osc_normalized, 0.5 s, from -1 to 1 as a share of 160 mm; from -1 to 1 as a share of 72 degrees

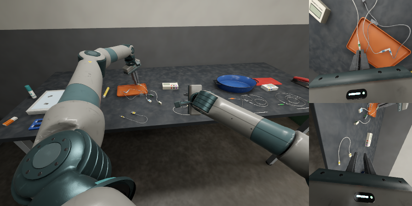R 624 400 973, 54 65 -53, 34 41 85, 25. L 591 835 896, 21 5 -98, -96 -18 -22, 5. Camera 112 70 1389, 52 60 -61, 76 -65 0

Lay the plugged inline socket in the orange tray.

[-0.081, 0.032, -0.004, 0.103, 0.122, -0.081, 0.62, 0.009, -0.013, -0.073, -0.003, -0.002, -0.008, 1.00]
